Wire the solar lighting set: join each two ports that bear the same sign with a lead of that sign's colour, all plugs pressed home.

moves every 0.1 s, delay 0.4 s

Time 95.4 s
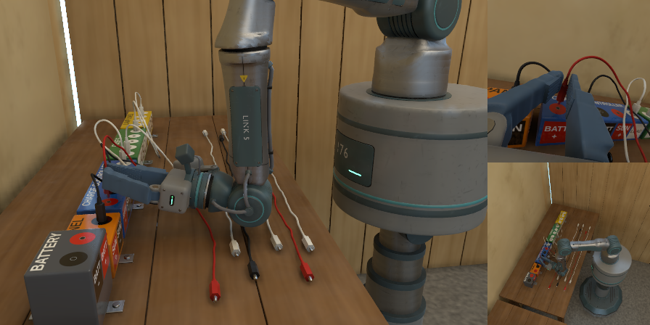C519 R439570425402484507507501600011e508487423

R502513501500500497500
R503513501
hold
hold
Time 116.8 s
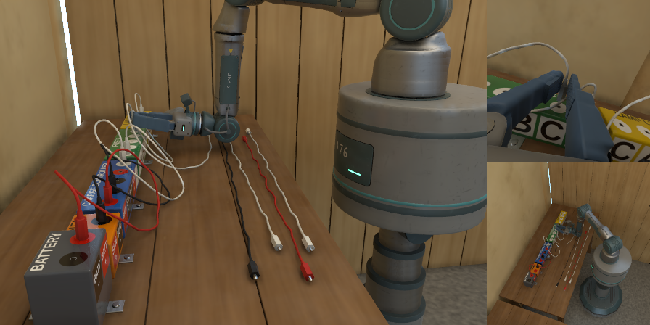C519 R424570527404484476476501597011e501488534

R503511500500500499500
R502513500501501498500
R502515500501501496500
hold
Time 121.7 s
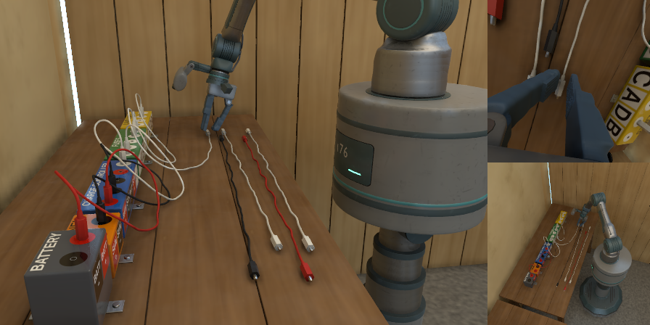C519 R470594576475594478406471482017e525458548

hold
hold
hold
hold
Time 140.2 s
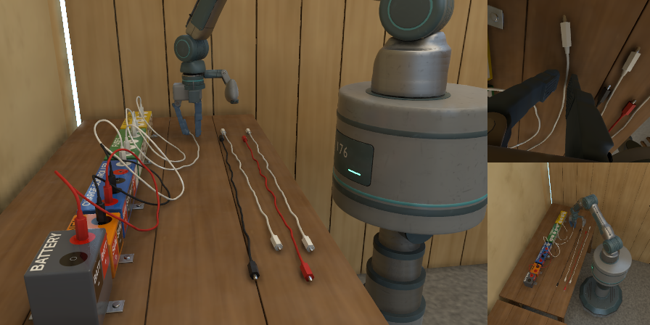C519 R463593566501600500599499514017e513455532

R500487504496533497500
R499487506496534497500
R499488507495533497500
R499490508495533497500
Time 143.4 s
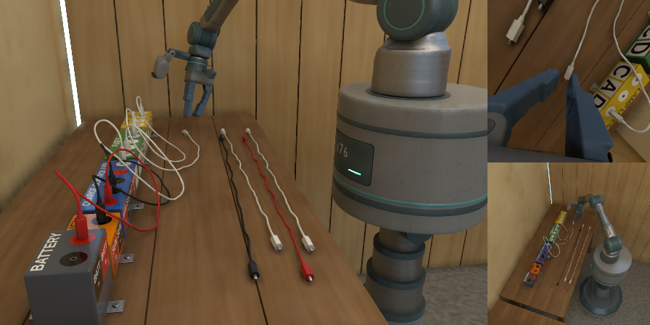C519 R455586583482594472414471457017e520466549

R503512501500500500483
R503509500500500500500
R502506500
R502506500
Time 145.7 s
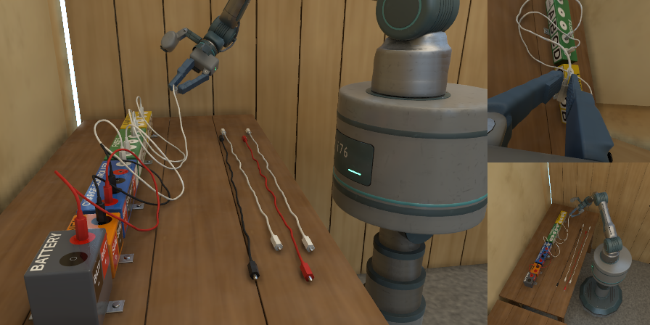C519 R445557569441557443420450534011e530457552

R467524486472518510500
R476540493472519510500
R485545497473519509500
R493543499477516508500
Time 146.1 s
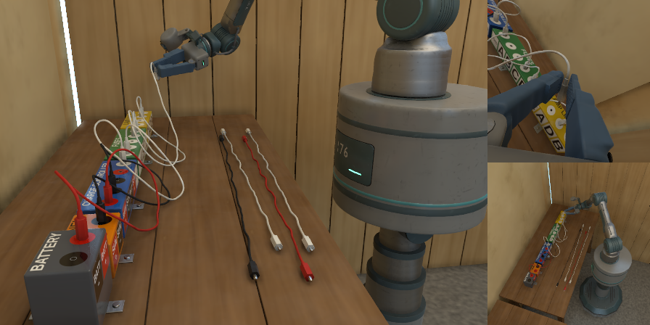C519 R432543561420525446440461570011e527457549

R498536500483512506500
R500522499490507503500
R501509499
hold
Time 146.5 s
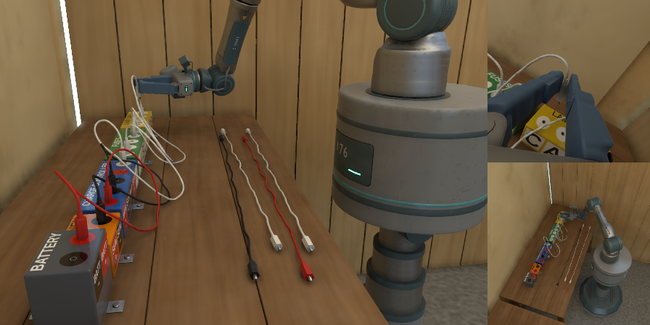C519 R421556557407496464465487593011e516477549

hold
hold
R501502499
R502504498
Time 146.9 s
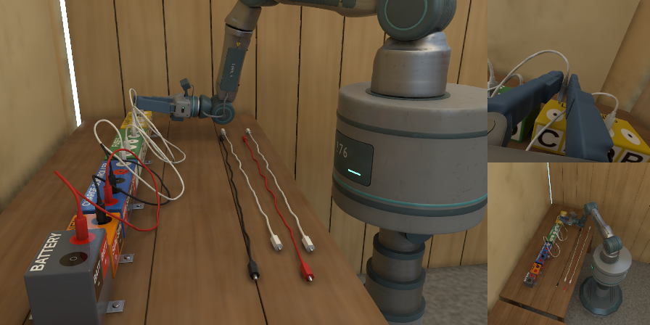C519 R420566558404486477476502597011e511489548

hold
hold
hold
R501503500
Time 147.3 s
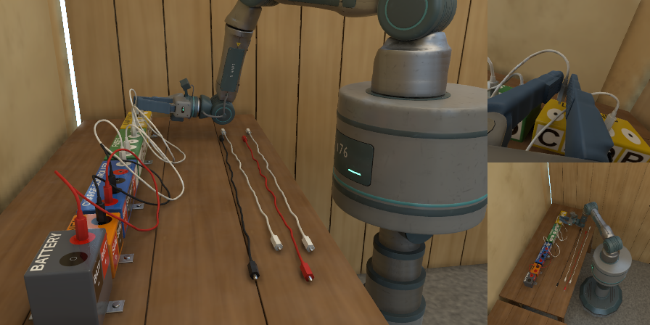C519 R420566557404486476476502597011e511489548

R501507500
R501509500
R503508499
R510507500
R516506502
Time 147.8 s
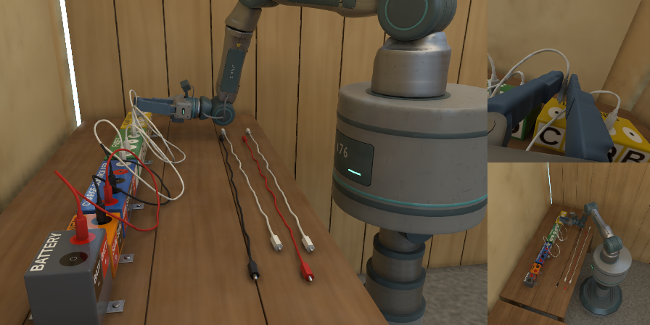C519 R420567557404486476476501597011e511490548

R507503509
R492501513
R481500506
R481500494
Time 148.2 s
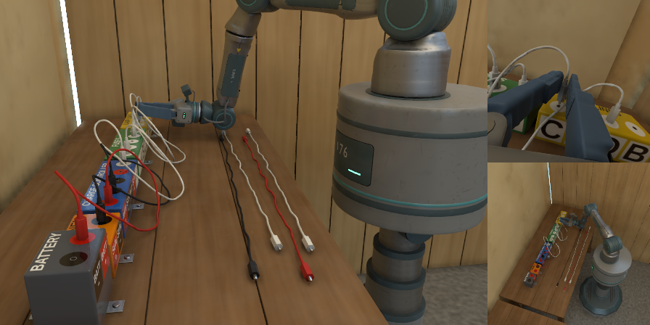C519 R421570557404486476476501597011e511493549

R489499483
R500499479
R513499483
R521500491
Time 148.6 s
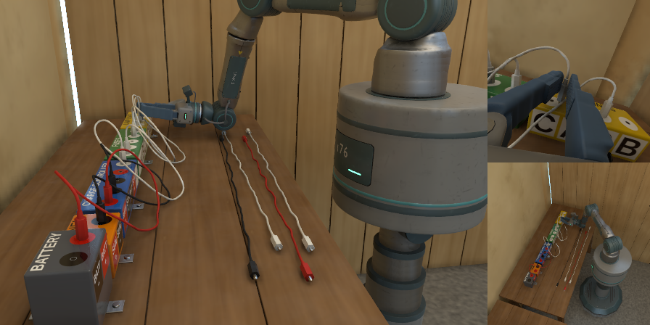C519 R420571561404486476475501597011e512495550

R521500503
R514500511
R500499511
R488498505
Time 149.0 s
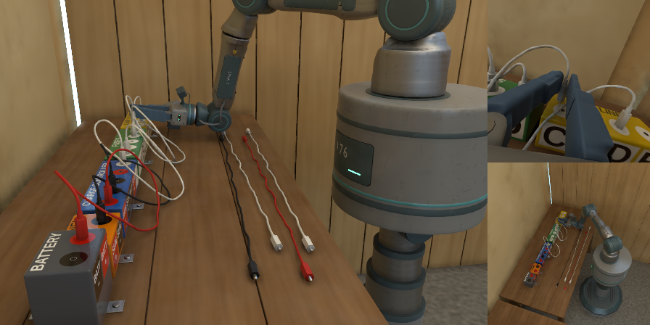C519 R418571554404487477476501597011e509493546

R488499501
R496500500500501500500
R501501500
R502502499
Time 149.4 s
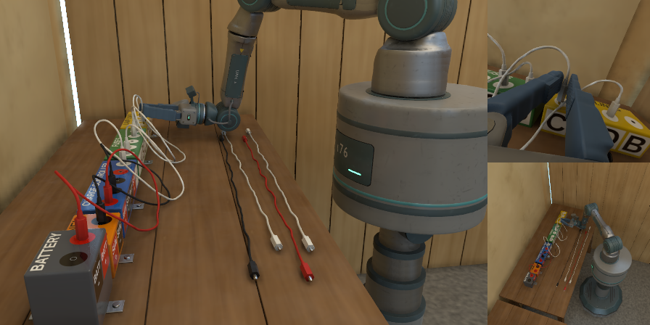C519 R423571557404486476476502597011e512493549

R501505499
R502508499
R502509500
R503512500
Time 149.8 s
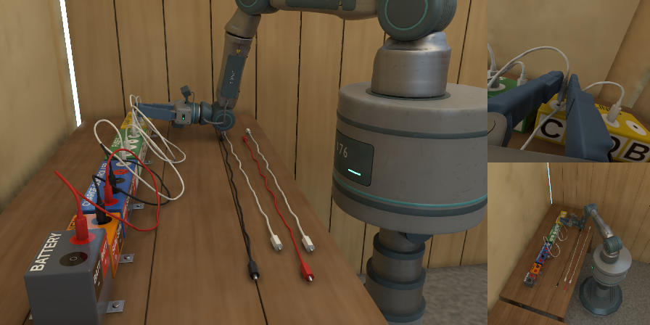C519 R420571557404486477476502597011e511493548

R503514500
R503515500
R502514500
hold
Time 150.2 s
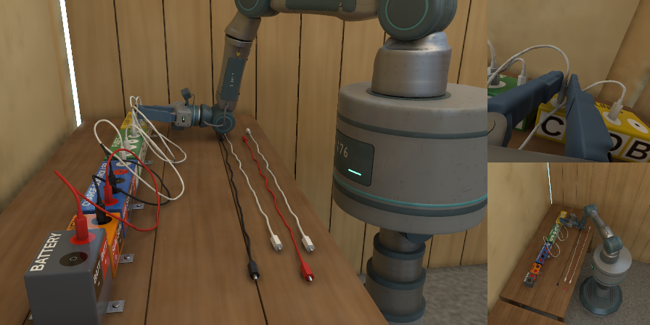C519 R420572557404485477476501597011e511496548

hold
R502508499
R502505499501500497510
R502504499501500498509
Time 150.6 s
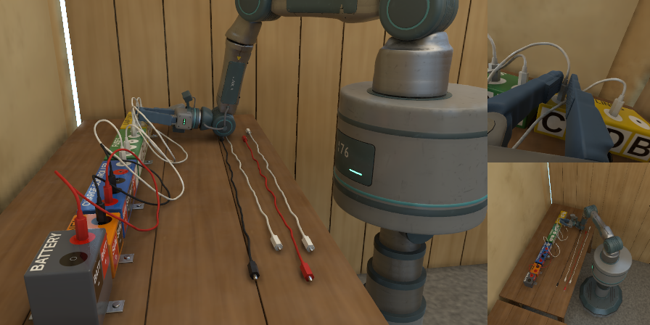C519 R420574558404484476476502597011e511498549

hold
R502502499
hold
hold
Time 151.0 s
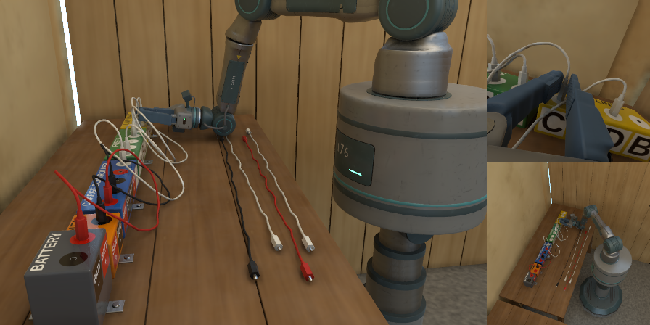C519 R420574558404486476476502597011e511498549

hold
hold
hold
R513499503501500496500
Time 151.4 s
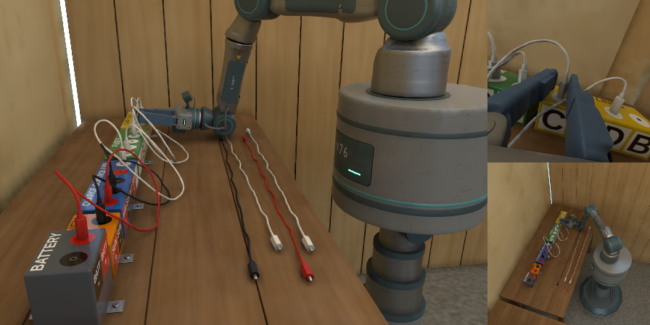C519 R421575558404486476476502597020e511497549

R525497505503499493497
R539493502506493497500
R545490493510485505500
R550488479513478511500
R551486464515473514500
R547485453515471516500
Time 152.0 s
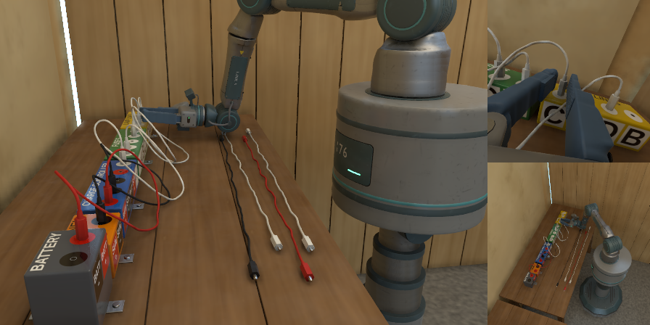C519 R425574559403491476476501597020e513492551

R542485450514471518500
R538487448513471519500
R536489447513471520500
R533490446512471520500
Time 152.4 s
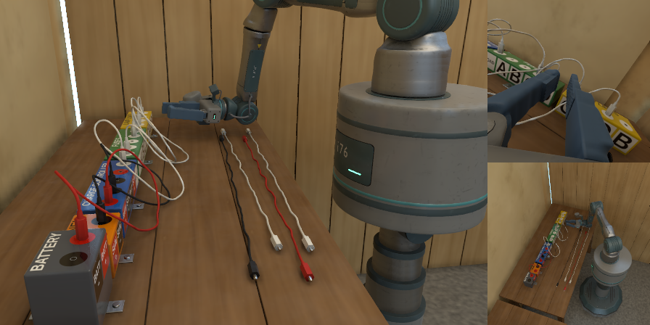C519 R444569551414487450453481586017e522489558

R531491446511471521500
R530493446511471521500
R529494447510472521500
R528495447510472521500
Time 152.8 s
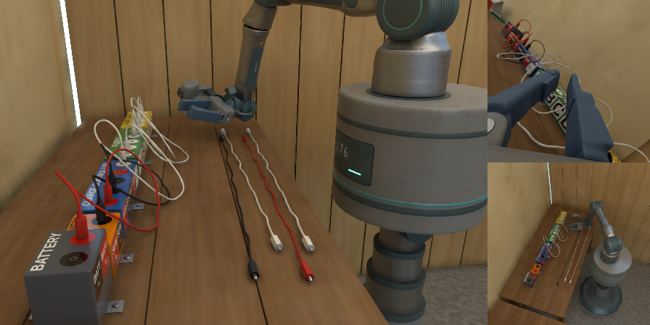C519 R460563531444482419433453557017e520488557

R527496447510471521500
R527498448510471521500
R526499448510471521500
R525500449509471521500
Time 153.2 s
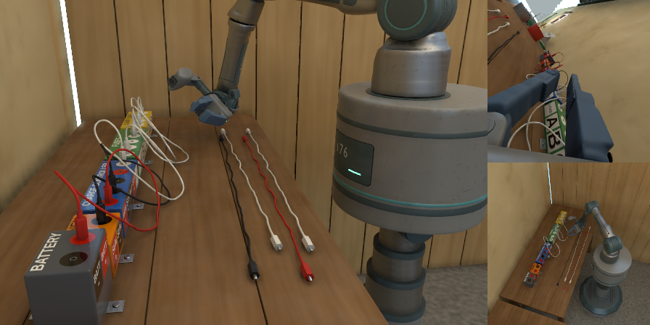C519 R472560510484485402435427522017e512484547

R524501449509471521500
R523503450509472521500
R522504450509472521500
R521505451509472521500
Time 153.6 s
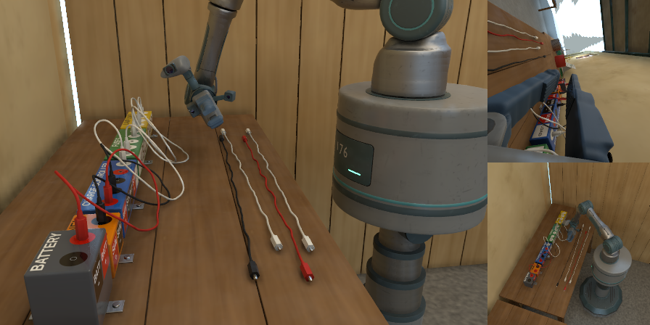C519 R482559489525500403457410489017e503475531

R520505451509472521500
R519506452508473521500
R518507453508473521500
R517509453508473521500
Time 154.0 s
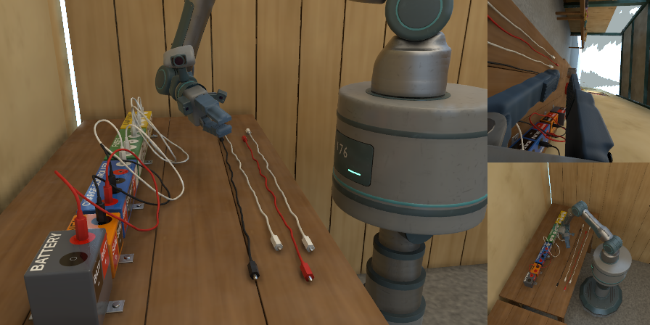C519 R491559469557523421494406468017e499462508

R516510453508473521500
R516511452507473521500
R515512453507473521500
R514514453507473521500
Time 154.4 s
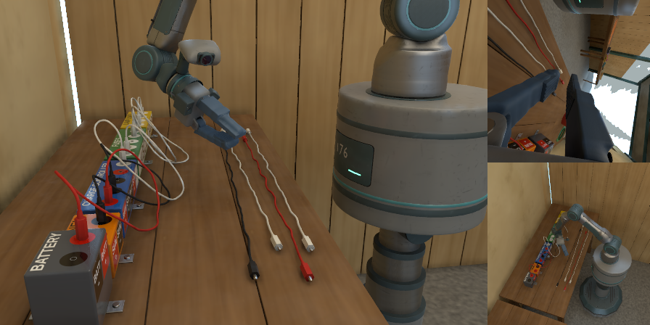C519 R499562450571550451535414463017e502449482

R514517453507473521500
R513522453506473521500
R512527456505474521500
R509530466503478518500
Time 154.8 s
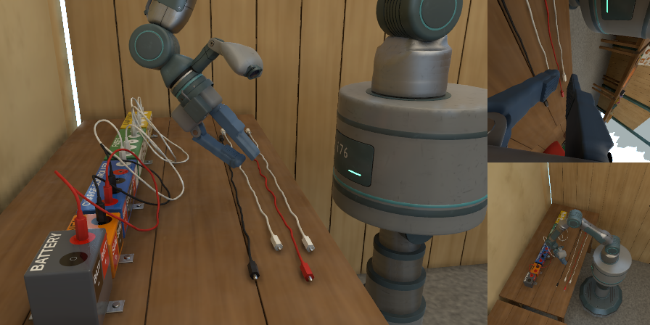C519 R505566431565575486571434476017e513440457

R506527477502483513500
R502517489501491507500
hold
hold
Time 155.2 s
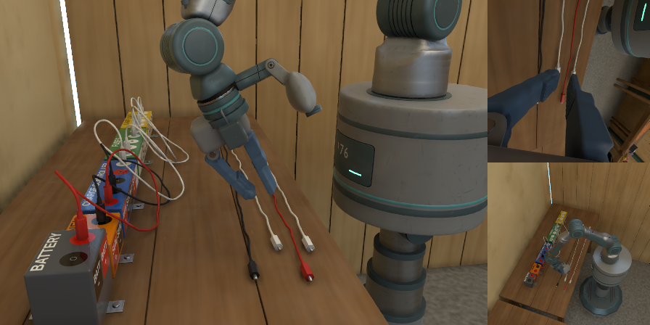C519 R511575412540591514591459503017e527438435

hold
hold
R501501501
R500501502
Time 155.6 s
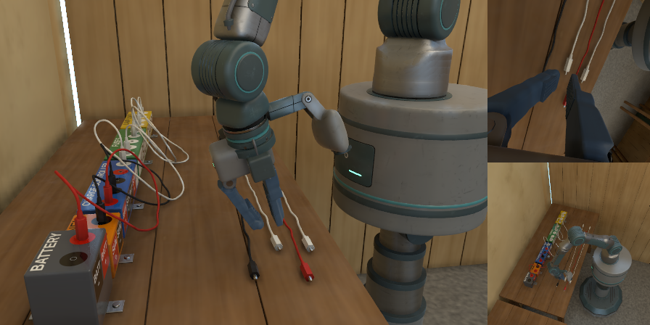C519 R512582405525594522594471517017e531441426

R500502503
hold
R501501502
hold
hold
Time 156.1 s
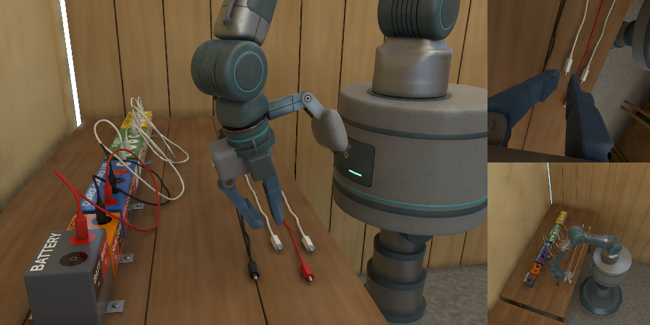C519 R512582405526594521594471517017e531441426

R505511515500499500500
R509522528
R510528530
R507525521
R503521511
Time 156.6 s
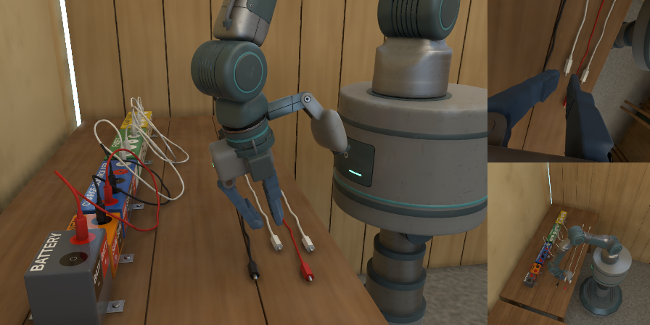C519 R512583406526594521594471517017e531441426

R500516504
R499513501
R499511501500500501483
R498508501
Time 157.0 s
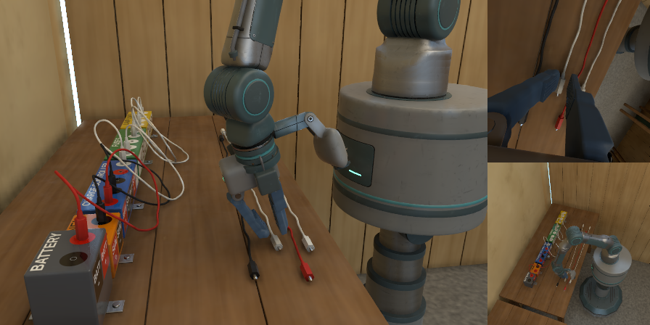C519 R515593416526594522594470518017e527445427

hold
R498508501
hold
R498508501500500501500
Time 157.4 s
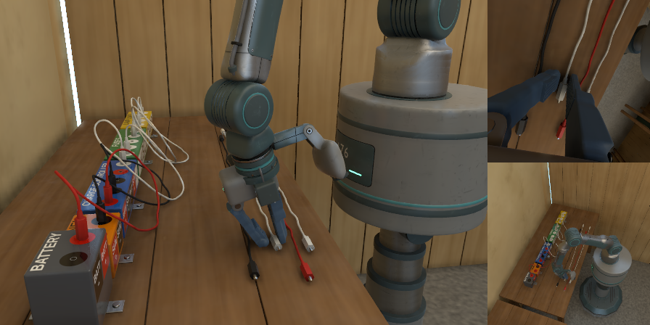C519 R515597416525594522594471518012e525448425

hold
hold
hold
R500499501
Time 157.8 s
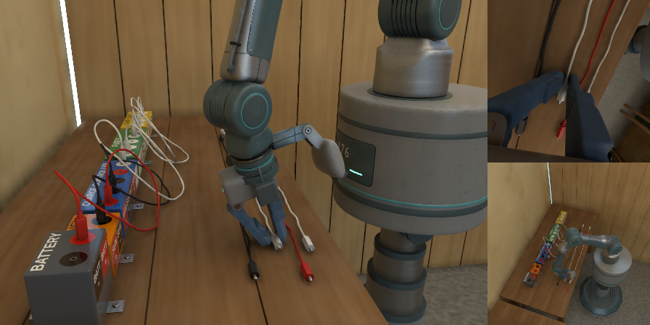C519 R515597416526594521594470518011e524449425

R501490502501501501500
R501476504499507495500
R499465507496515488500
R493460512493522483500
R488460517492525480500
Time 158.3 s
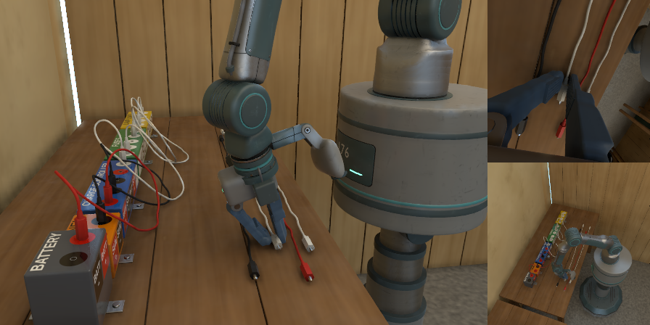C519 R514597416526594521594470518011e524449426

R484462521491526478500
R482465522491526478500
R481469524490526478500
R480471525490526478500
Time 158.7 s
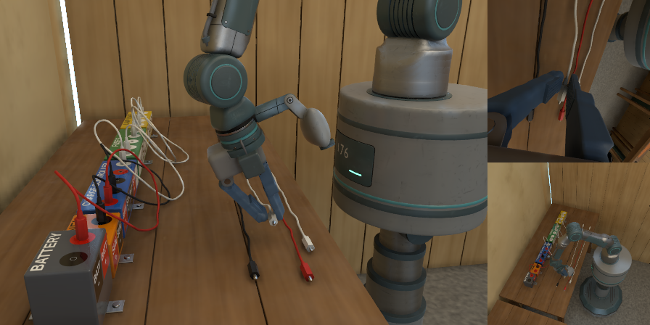C519 R513584418541591512591459503011e522442436

R478473527490526478500
R476475527490526479500
R475477527489526479500
R475477528489526479500
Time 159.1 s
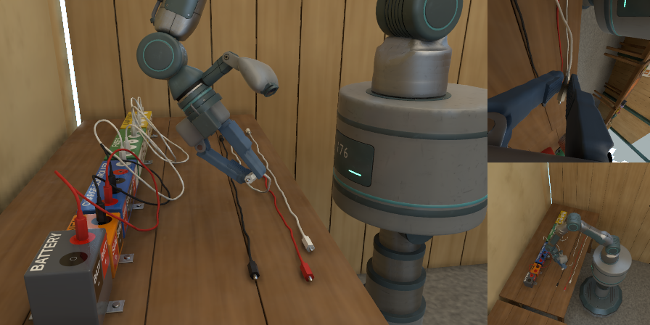C519 R506570427565574482571433479011e512442455

R474479529489526478500
R473480529488526478500
R472481529488525479500
R471482530488525479500
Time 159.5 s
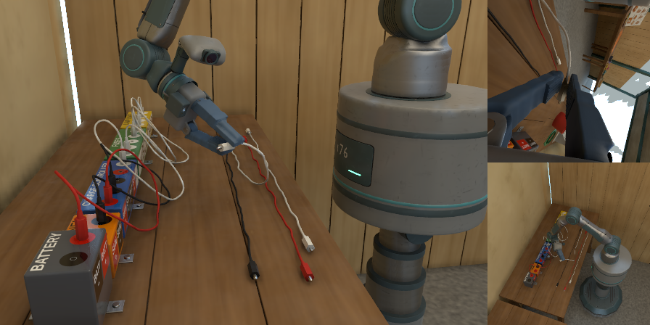C519 R496559437570548448538413470011e503449475

R470483530488526479500
R470485531488526479500
R470486532488525479500
R469487533488525479500
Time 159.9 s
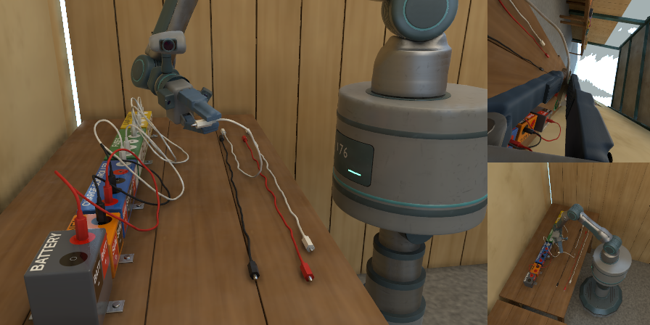C519 R485551449556518419499403477011e498459495

R468489533488525479500
R467491534488525479500
R467493534487525479500
R466495535487525479500
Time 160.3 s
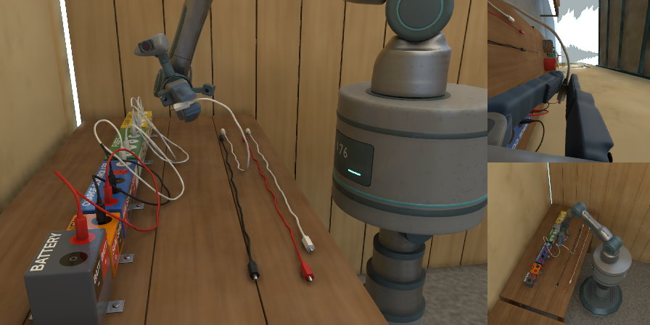C519 R472544462526491404465406499011e498467511

R466499535486525479500
R466502535486525480500
R466507534485525480500
R465512533485525480500
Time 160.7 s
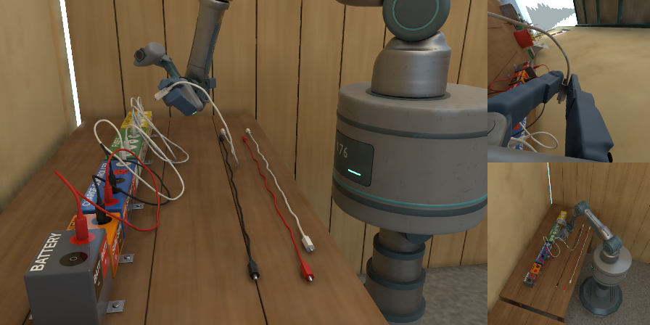C519 R458540476486473405444423530011e500471522

R467521529484524479500
R470530524484524479500
R476539518484524479500
R482545512485523480500
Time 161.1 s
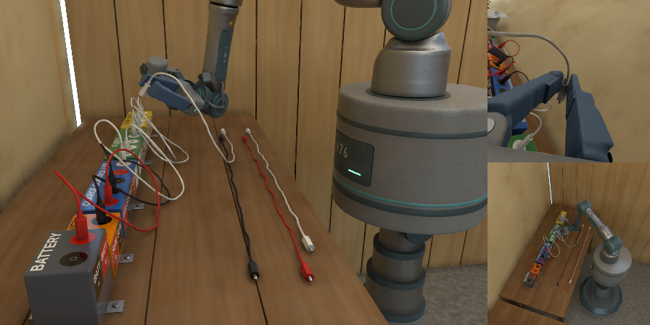C519 R443540491447465423442449563011e502473528

R490544505487520483500
R495536502490515487500
R499522500495509492500
R501509499
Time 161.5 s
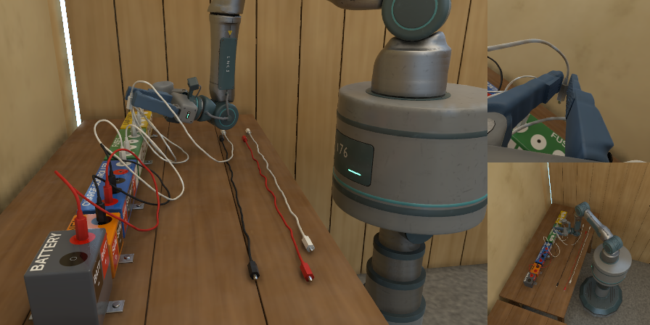C519 R431551502416471453457481588011e499478525

R502502498500500499500
R501500498
hold
hold
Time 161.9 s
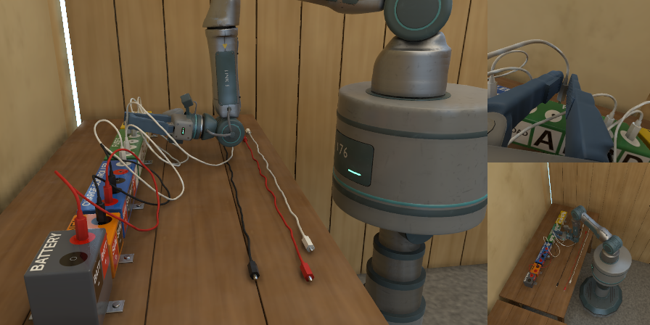C519 R427566504404483476476501597011e495483517

hold
R502500498
R501499497
R501499498
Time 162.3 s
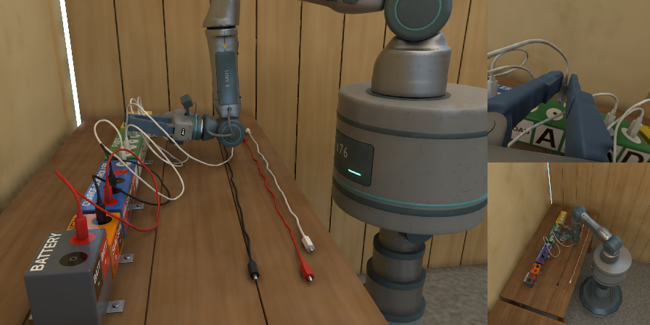C519 R427566503404484477476502597011e495483517

hold
hold
R502505499
R502510499
R502513499
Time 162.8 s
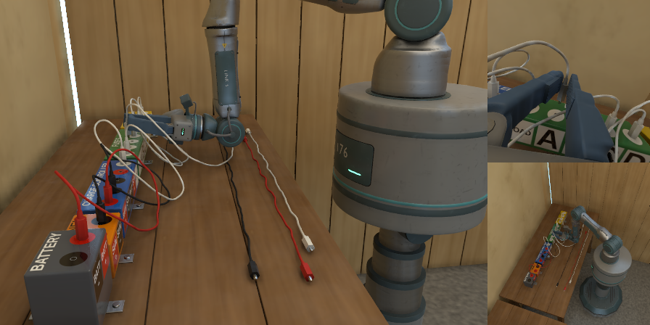C519 R427566503404484476476502597011e494483516

R503510500
R510507501
R515505503
R507503509
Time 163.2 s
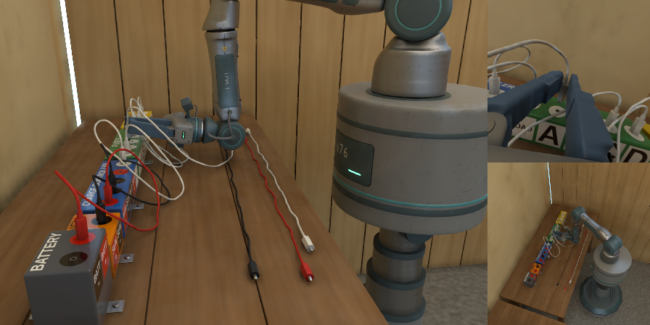C519 R428568503404484476476502597011e494485516

R493501512
R482500506
R481500495
R492500487
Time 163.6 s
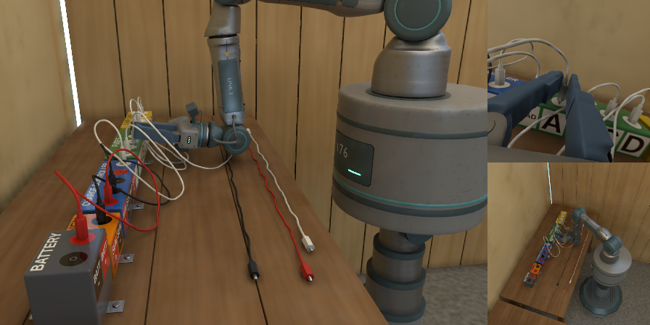C519 R431571504404484477476502597011e494488518

R506500485
R512500490
R512500495
R514500500
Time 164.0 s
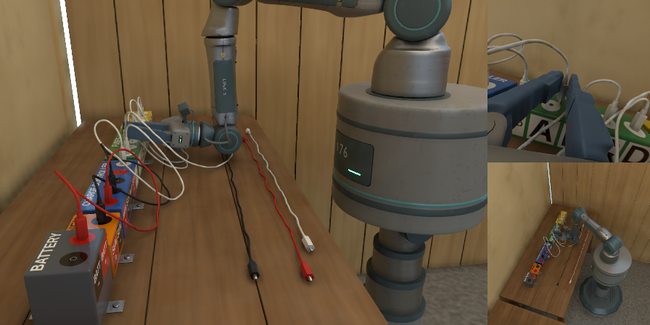C519 R425571505404484476476501597011e494488518

R515501502
R503499503
R490498502
R489498501
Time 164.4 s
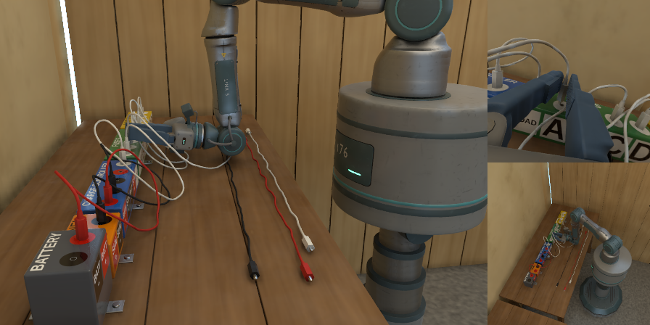C519 R429571502404484477476502597011e493488515

R496500500
R501502500
R501503500
R501506500
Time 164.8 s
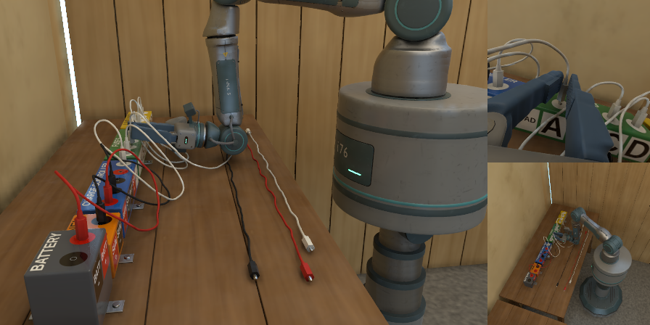C519 R428571503404484476476502597011e494488517

R501508500
R502509500
R502511500500500498500
R503514500
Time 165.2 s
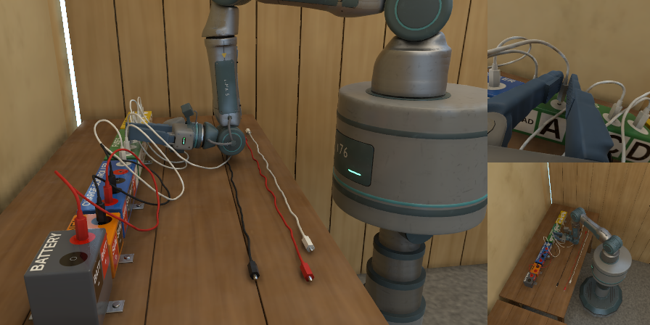C519 R428571503404484476476502597011e494488517

R503516500501501496500
hold
R503512500
hold
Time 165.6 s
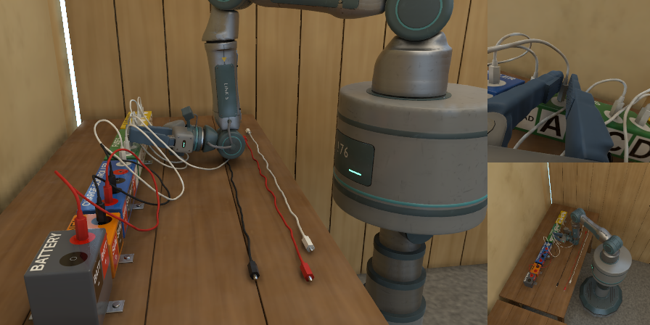C519 R428573503404483476476502597011e493491517

hold
R502508499501500498500
R502504499501500499510
R502503499501500500509
hold
R502499499
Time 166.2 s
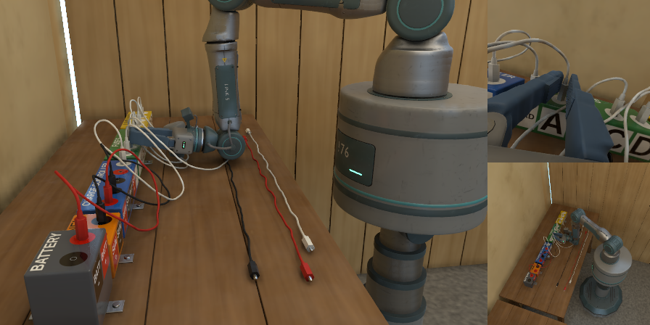C519 R428574503404484477476502597011e493491516

hold
hold
R513498502501500496500
R525497506503499492497
